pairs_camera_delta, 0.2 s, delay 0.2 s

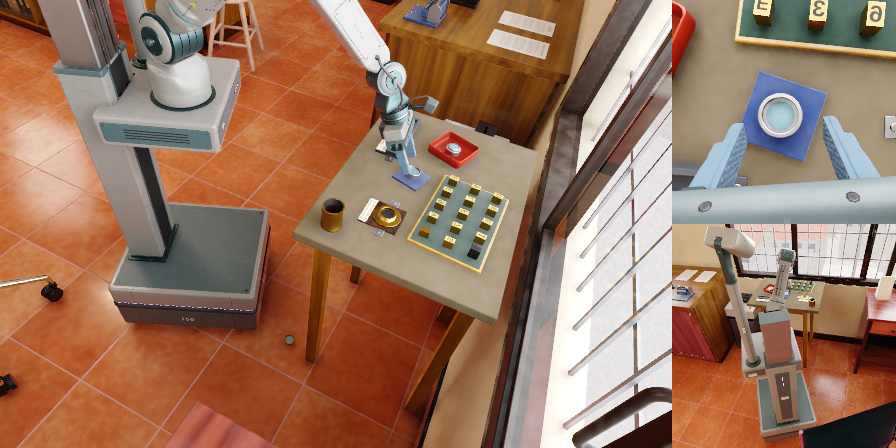R 180 -157 1070, 33 73 60, -30 68 -66, 62. Base. Camera 1516, 9 -67 -73

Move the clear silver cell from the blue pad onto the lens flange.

position x=+4 y=+7 z=+7 rotation rx=-0.1 ry=-0.1 rz=+0.0 | base forward=+0 left=+0 turn_left=+0.0
